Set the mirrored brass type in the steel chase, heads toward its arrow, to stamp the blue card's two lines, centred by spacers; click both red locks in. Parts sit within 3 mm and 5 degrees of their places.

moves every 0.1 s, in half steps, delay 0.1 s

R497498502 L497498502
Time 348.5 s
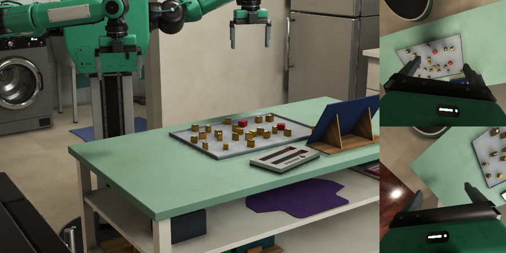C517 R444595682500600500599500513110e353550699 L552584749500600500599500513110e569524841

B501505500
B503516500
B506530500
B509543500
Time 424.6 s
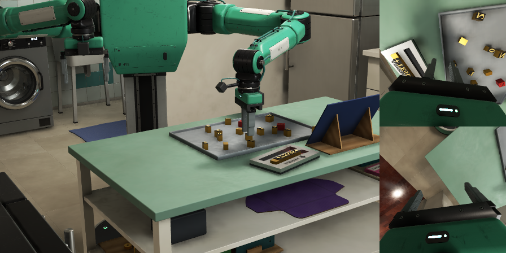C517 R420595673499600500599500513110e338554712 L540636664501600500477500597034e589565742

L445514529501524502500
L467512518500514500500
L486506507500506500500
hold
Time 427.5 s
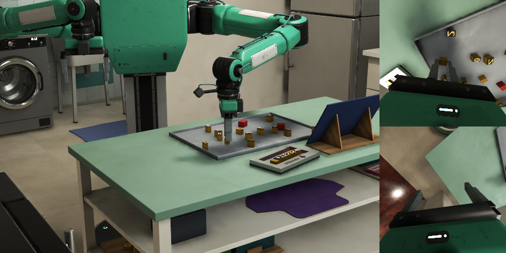C517 R420595673500600500599500513110e338554712 L529641670500600501495499600020e587567740

L606480463508458501500e506490505
L610492462507456503500e501498502
L612496461507454503500
L607496462507456503500
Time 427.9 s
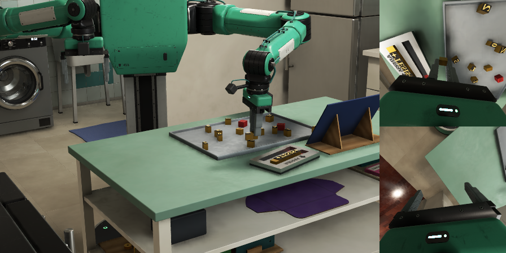C517 R420595673499600500599501513110e338554712 L551636662497600506466493594020e589565743

L599506467507458503500
L588508468504462502500
L571514472503470500500
L551520482503480500500
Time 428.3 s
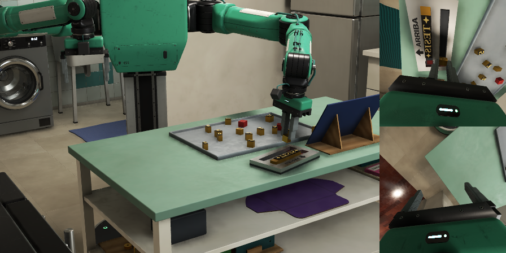C517 R421595673500600500599500513110e338553712 L573637653492599510438487577020e587568740

L526526492500490500500
L508522497499496498500
hold
hold
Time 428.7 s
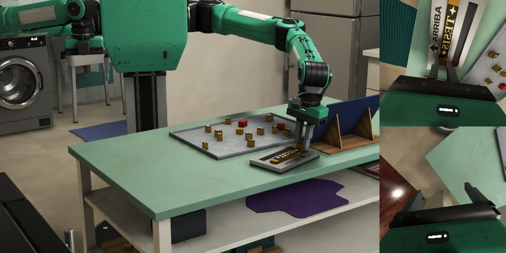C517 R421595673500600500599500513110e338553712 L581642651490599510430486570020e583571737

L500496503
hold
L500500503
L500506503
L498508501
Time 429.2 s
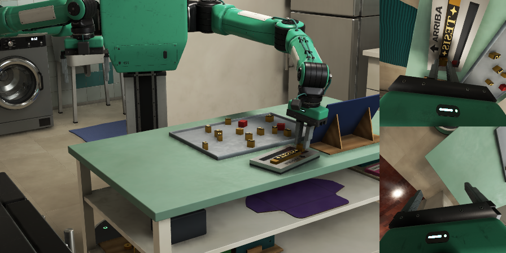C517 R421595673500600500599500513110e338553712 L581643650491599510430486570020e583571737

L498506501
L500502503
L501500502
L501502502496500498500
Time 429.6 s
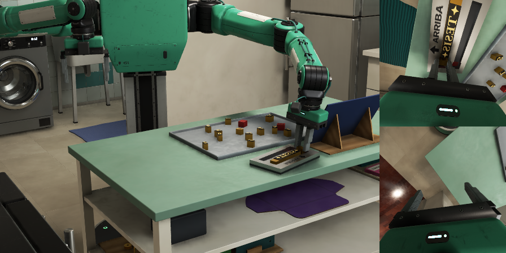C517 R421595673500600500599500513110e338553712 L581644650491599510430486570020e582572737

L501504502492498491500e509494506
L501508502488498486500
L500508503486500488500
L498508501489500491500
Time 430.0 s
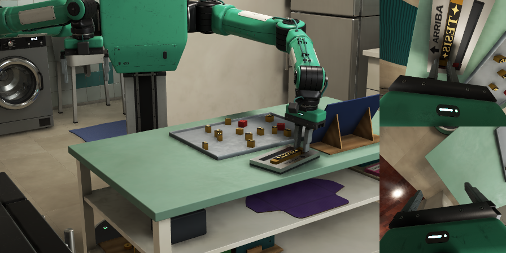C517 R420595673500600500599500513110e338553712 L581646650496600505429493571020e585571739

L497504500
L495502496
L494502495
hold
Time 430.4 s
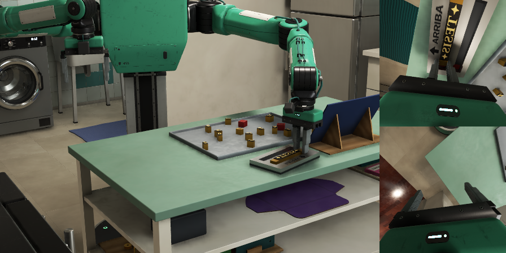C517 R421595673500600500599500513110e338553712 L580646650500600500429499571020e587571741

L497502500
hold
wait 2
L498502501499500498514
hold
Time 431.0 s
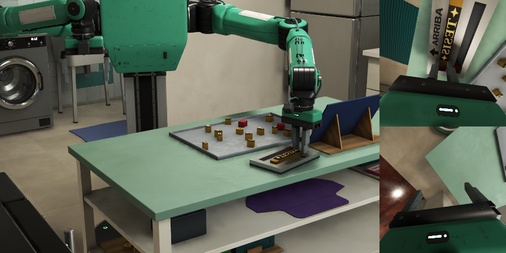C517 R421595673500600500599500513110e338553712 L580647650500600500429500571020e587571740

L498502501
hold
hold
hold
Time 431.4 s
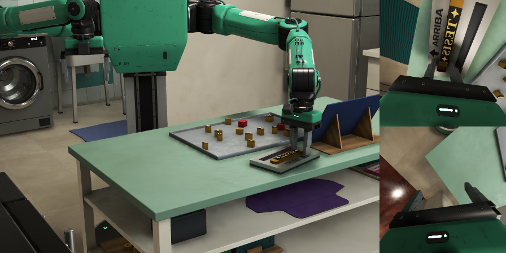C517 R421595673500600500599500513110e338553712 L580647649501600500429500571034e587571741

L498482504500502500500
L496456505500504500500
L485442520498526501500
L466446543498558501500e529470528
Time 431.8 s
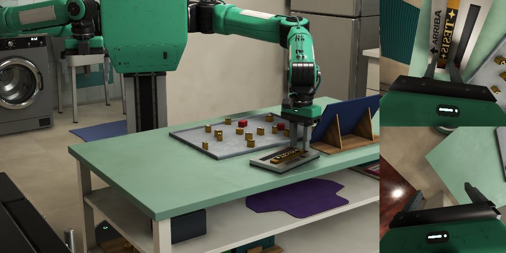C517 R421595673500600500599500513110e338553712 L579641650500600500432500574034e588569741

L455462561500582500500e532474536
L450480564502592499500
L448496565502594499500
L448502565501596502500
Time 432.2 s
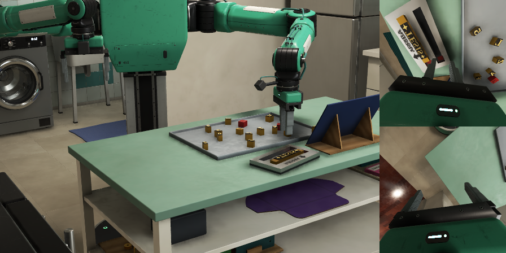C517 R421595673500600500599500513110e338553712 L569635663501600500488501599034e595564750

L448500565501596502500e521494530
L446500567500594500500
L446500567502594499500
L448502565503594500500
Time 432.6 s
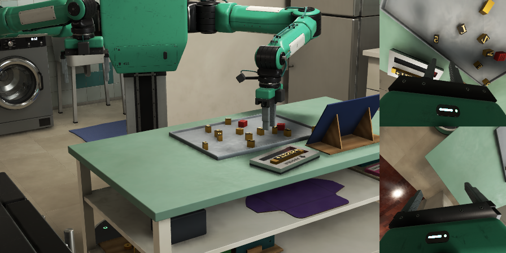C517 R421595673500600500599500513110e338553712 L558635677500600499557501582034e601563757

L452504560501586502500e509502516
L459504553500574500500e507496510
L466506543500560500500
L474512533503546500500
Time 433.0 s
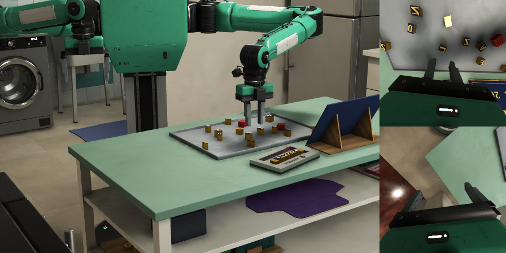C517 R421595673499600500599501513110e338553712 L548637689500600499594500534034e603563762

L484510519503528500500
L494506509500510500500
hold
L500498503
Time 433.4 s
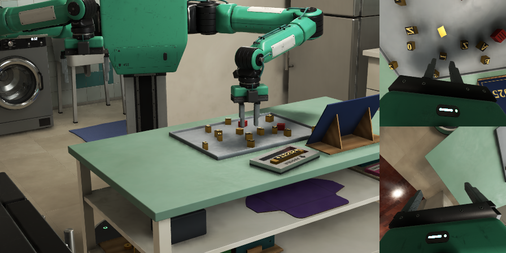C517 R421595673500600500599500513110e338554712 L546638692500600500599500517034e604564763

hold
L498506501
L498518501
L498528501
L500532500
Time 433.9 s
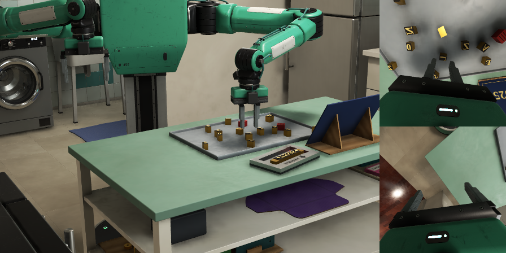C517 R421595673500600500599500513110e338554712 L546639692500600500598500517034e604565762

L500528500
L500520503
L500510503
hold
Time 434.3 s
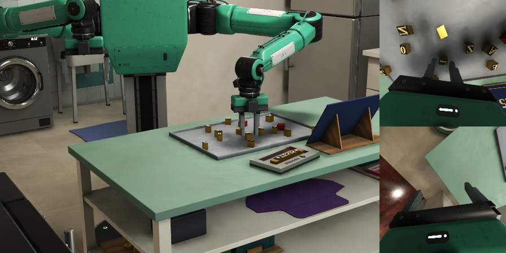C517 R421595673500600500599500513110e338554712 L546647692500600500598500517034e603568762

L498500501
hold
hold
L500498503500500500466
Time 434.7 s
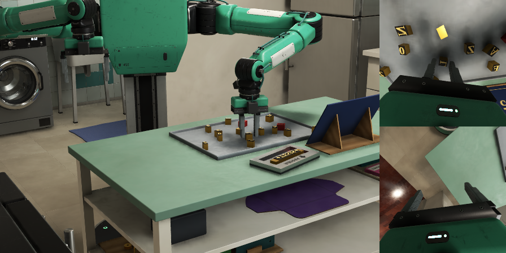C517 R421595673500600500599500513110e338554712 L546647692500600500598500517034e603568762

hold
hold
hold
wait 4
L498484501
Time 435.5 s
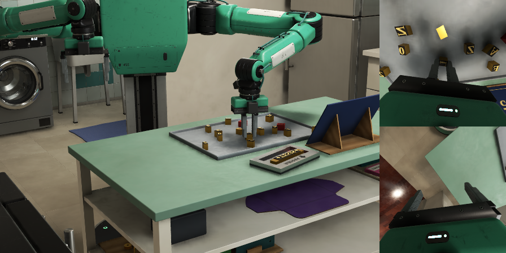C517 R421595673500600500599500513110e338554712 L546647692500600500598500517020e603568762

L499460498500498500500
L501446484500478497500
L505448458500448497500e483476468
L509462435502426496500
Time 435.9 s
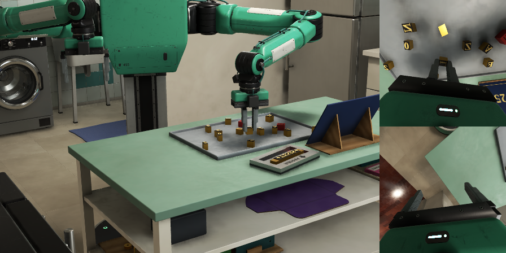C517 R421595673500600500599500513110e338554712 L546642691500600500598500520020e603566761

L510478427504418495500
L510490427504414495500
L511496429502414496500
L510498427502412496500e453500443
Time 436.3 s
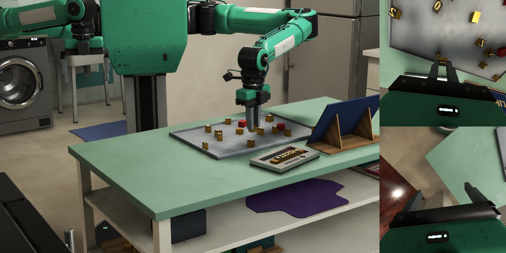C517 R421595673500600500599500513110e338554712 L548636675503600504566495575020e596564750

L507498427503412498500
L507496427504414499500
L509498428504414499500
L507500429504416499500
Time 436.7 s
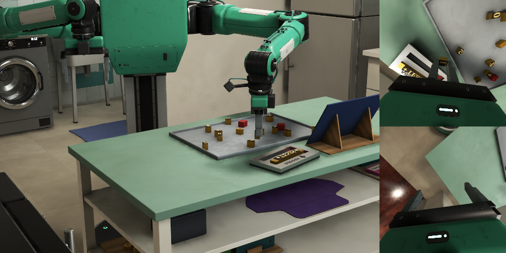C517 R420595673500600500599500513110e338554712 L550636658500600509505491599020e585565739

L506504432504420499500e431512446
L505508441503428500500e433512449
L505512451501440502500
L505520465501458502500
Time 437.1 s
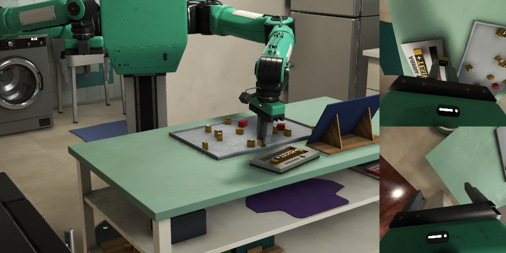C517 R421595673499600500599501513110e338554712 L552637645494599512452487587020e572567728

L503526481500476500500
L501522494
L500508500
L500500503
